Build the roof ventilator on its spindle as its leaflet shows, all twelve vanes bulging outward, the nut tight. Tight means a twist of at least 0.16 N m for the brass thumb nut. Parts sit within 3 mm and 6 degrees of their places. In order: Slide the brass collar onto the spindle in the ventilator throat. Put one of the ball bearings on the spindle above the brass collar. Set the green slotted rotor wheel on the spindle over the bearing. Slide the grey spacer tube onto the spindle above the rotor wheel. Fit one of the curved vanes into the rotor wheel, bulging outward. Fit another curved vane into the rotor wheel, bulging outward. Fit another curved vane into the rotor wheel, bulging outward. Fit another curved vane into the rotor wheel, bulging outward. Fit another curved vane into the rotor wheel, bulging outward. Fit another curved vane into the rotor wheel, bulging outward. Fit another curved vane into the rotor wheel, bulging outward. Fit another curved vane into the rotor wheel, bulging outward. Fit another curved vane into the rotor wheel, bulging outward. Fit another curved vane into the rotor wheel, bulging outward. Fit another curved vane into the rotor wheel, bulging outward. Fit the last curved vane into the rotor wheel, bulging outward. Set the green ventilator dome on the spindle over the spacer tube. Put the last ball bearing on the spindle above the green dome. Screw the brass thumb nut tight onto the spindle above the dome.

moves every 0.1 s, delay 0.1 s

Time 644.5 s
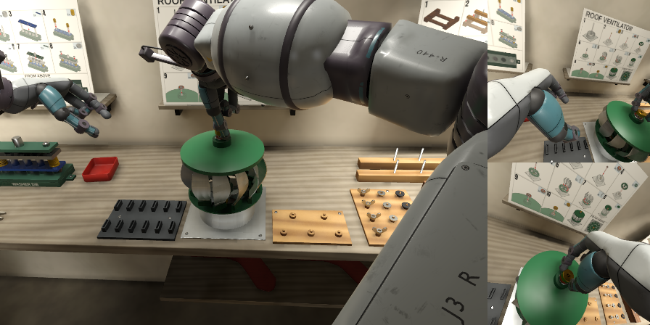C533 R486582413500600500540500592000t504543653i540572655m509556587e560529308 L416576415571570503503501400040t521483654i521401655m509446593e277568336

Rt509503500i495496499
Rt510503499i494497498
R500501500t512504499i493497498
Rt512504498i492496497
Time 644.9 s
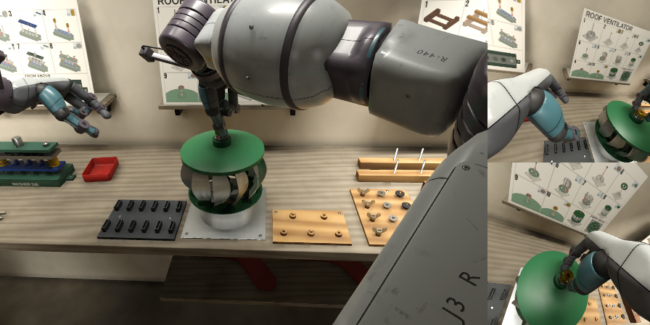C533 R486582413500600500540500592005t508540653i536574656m509556587e561529308 L416576415571570503503501400040t521483654i521401655m509446593e277568336

Rt512506498i492495498
Rt511507498i493494498
Rt510508498
Rt504499500i497501500
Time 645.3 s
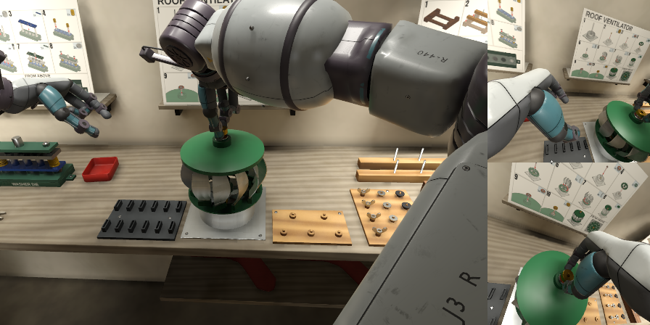C533 R486582413500600500540500592012t518535653i526579655m509556587e561530308 L416576415571570503503501400040t521483654i521401655m509446593e277568336

Rt502497500i499504500
Rt500496500i500505500
Rt495498500i505503500
Rt488502500i512499500
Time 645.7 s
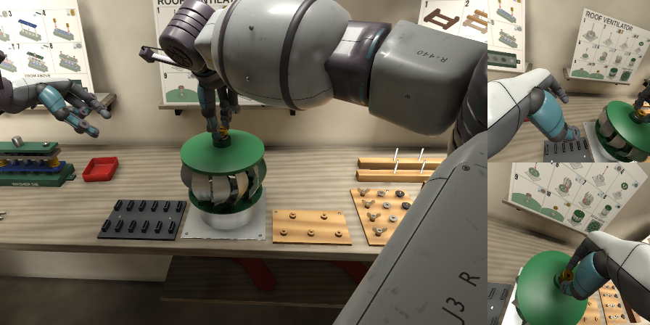C533 R486582413500600500540500592017t521532653i523583655m509556587e561529308 L416576415571570503503501400040t521483654i521401655m509446593e277568336

Rt483507500i516493500
Rt485509500i514491500
Rt493509499i506491499
Rt502510499i499491499
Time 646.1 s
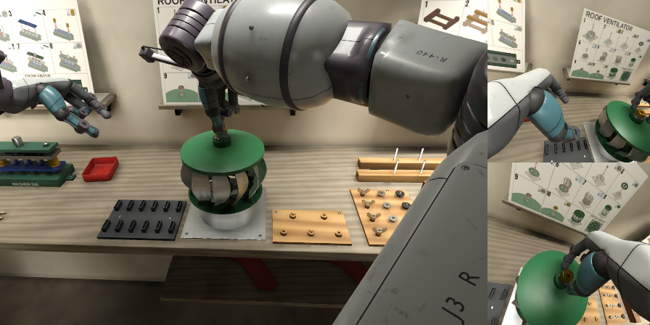C533 R486582413500600500540500592010t504537654i540578656m509556587e561529308 L416576415571570503503501400040t521483654i521401655m509446593e277568336

Rt508510499i495491498
Rt508506500i495494499
Rt508504500
Rt508503499i495496498
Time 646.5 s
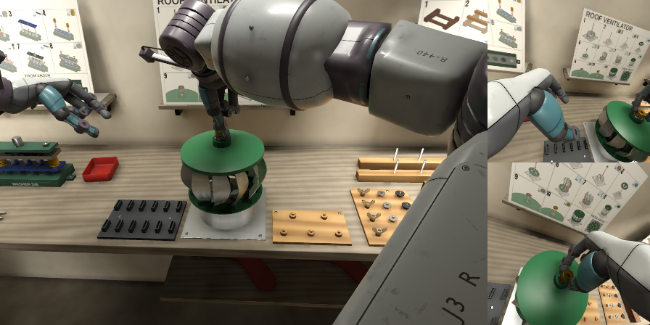C533 R486582413500600500540500592000t505543653i540572655m509556587e561529308 L416576414571570503503501400040t521483654i521401655m509446593e277568336

Rt509503499i494496498
Rt510503499i493496498
Rt512504499i493496498
Rt513505498i493495497
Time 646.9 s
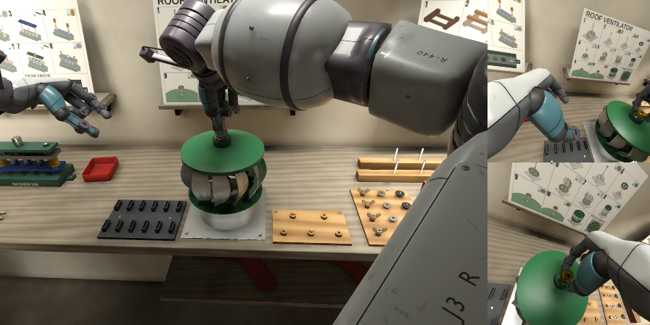C533 R486582413500600500540500592006t509539653i535575656m509556587e561530308 L416576415571570503503501400040t521483654i521401655m509446593e277568336

Rt512506498i493494498
Rt510508498i494493498
Rt506500500i496501500
Rt503498500i498503500
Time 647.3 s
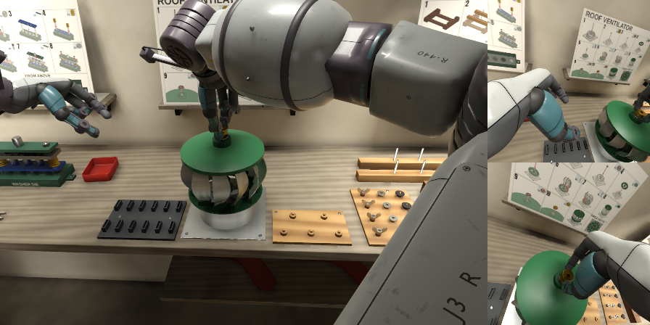C533 R486582413500600500540500592012t519535653i525579656m509556587e561530308 L416576415571570503503501400040t521483654i521401655m509446593e277568336

Rt502496500i500505500
Rt498497500i503503500
Rt490500500i509500500
Rt484505500i515495500
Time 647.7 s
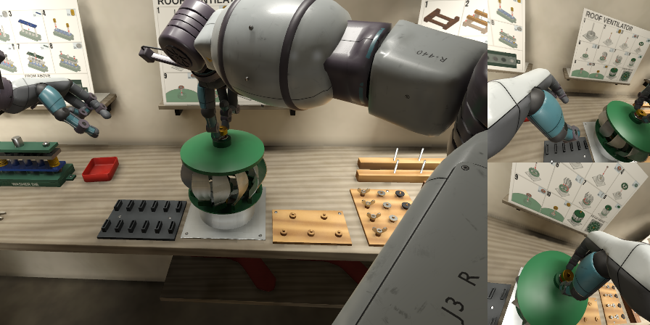C533 R486582413500600500540500592018t522532653i524584656m509556587e560529308 L416576415571570503503501400040t521483654i521401655m509446593e277568335

Rt483509499i516492499
Rt490510499i510491499
Rt498509499i501492499
Rt505509500i495491499
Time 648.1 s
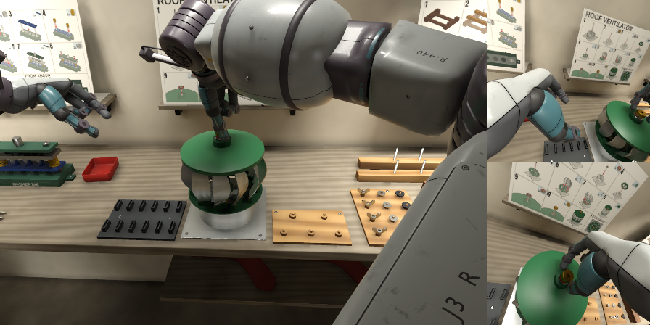C533 R486582413500600500540500592007t503539653i542576655m509556587e561529308 L416576415571570503503501400040t521483654i521401655m509446593e277568336

Rt507508500i494491499
Rt508505500i496494499
Rt508504500i496495498
Rt510503500i495496498
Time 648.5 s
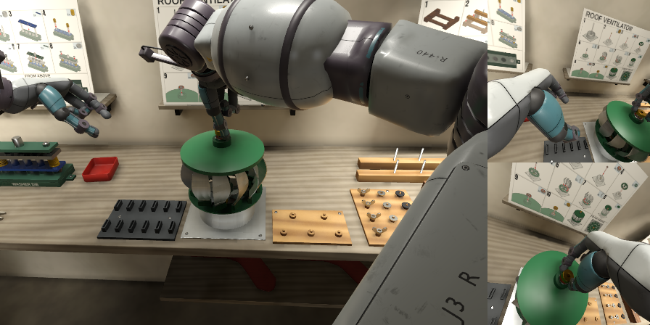C533 R486582413500600500540500592000t505543653i539572656m509556587e561529308 L416576415571570503503501400040t521483654i521401655m509446593e277568336

Rt510503499i493497498
Rt512503499i493497498
Rt512504498i492496498
Rt512506498i492495498
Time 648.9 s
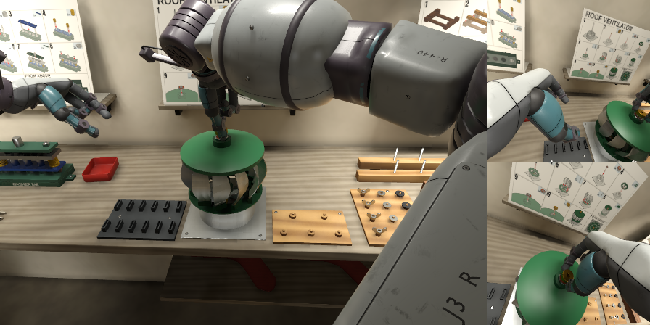C533 R486582413500600500540500592007t510538653i533577656m509556587e561530308 L416576415571570503503501400040t521483654i521401655m509446593e277568336

Rt511507498i493494498
Rt509508498
Rt504499500i498502500
Rt502496500i499505500
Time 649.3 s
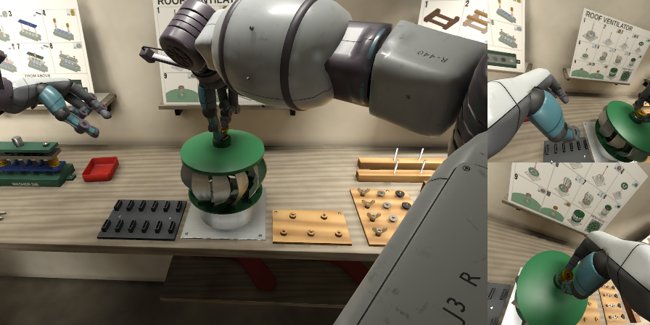C533 R486582413500600500540500592012t520535653i524579656m509556587e561530308 L416576415571570503503501400040t521483654i521401655m509446593e277568336

Rt500496500i501505500
Rt494498500i507502500
Rt486503500i513497500
Rt482508500i516492500
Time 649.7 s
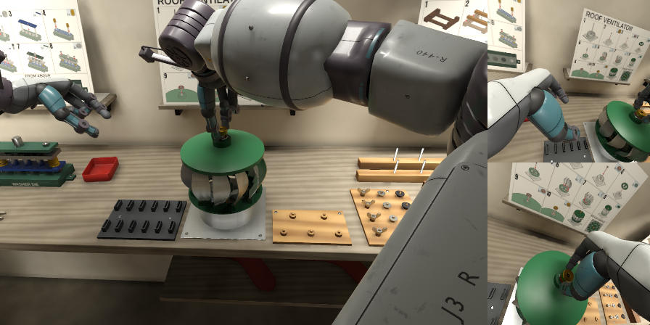C533 R486582413500600500540500592019t520531653i525584656m509556587e560529308 L416576415571570503503501400040t521483654i521401655m509446593e277568335

Rt487510499i512491499
Rt496510499i505491499
Rt504509499i498491499
Rt507509499i495491498
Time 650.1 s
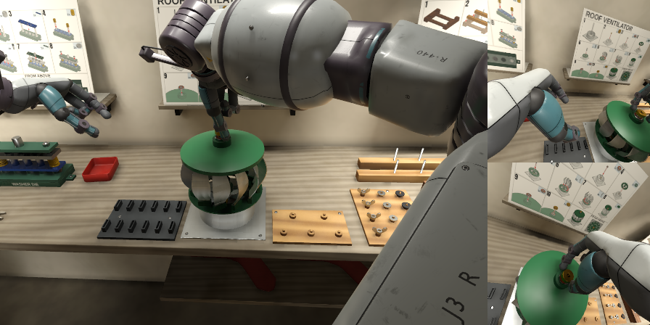C533 R486582413500600500540500592004t503541653i542575655m509556587e561529308 L416576415571570503503501400040t521483654i521401655m509446593e277568336

Rt508506500i495494499
Rt508504500
Rt509504500i495496498
Rt510503499i494496498
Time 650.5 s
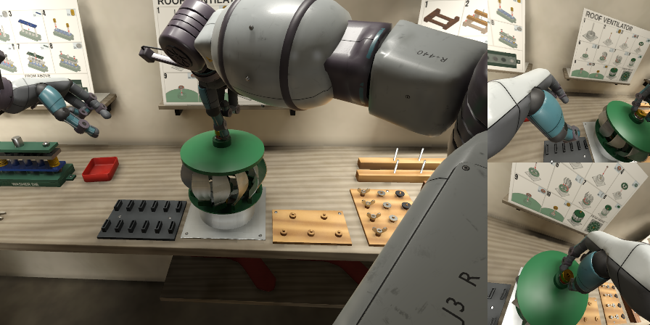C533 R486582413500600500540500592001t506542653i539572656m509556587e561529308 L416576414571570503503501400040t521483654i521401655m509446593e277568336

Rt511504499i493497498
Rt512504498i492496498
Rt512505498i492495498
Rt512507498i493494498
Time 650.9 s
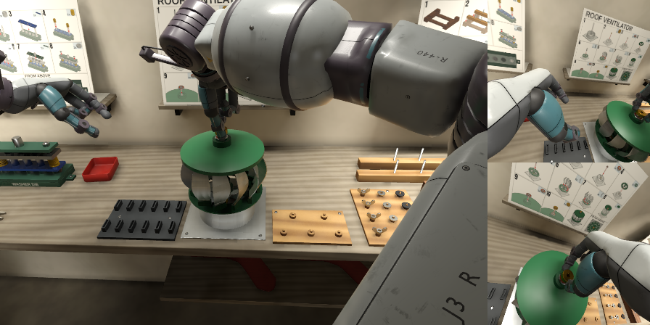C533 R486582413500600500540500592009t512537653i532577656m509556587e561530308 L416576415571570503503501400040t521483654i521401655m509446593e277568336

Ri495493498
Rt505500500i497501500
Rt503497499i499504499
Rt501496499i499505499
